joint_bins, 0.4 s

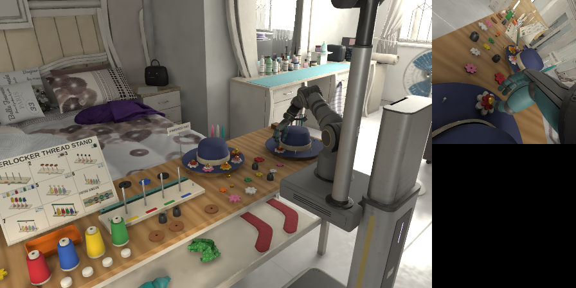R joints 26 64 -21 57 -127 -85 50, 504 -214 93, 0 0 -100, 26 96 0, 22, tips 12 22 104, 20 57 105, 5 57 105. Torso joints 549. Base. Camera -521 1059 784, 71 -58 -40, -64 -77 -2

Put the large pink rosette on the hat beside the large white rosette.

124 113 132 147 123 133 126 108 128 121 128 128 134 128 128 135 128 128 128 128 128
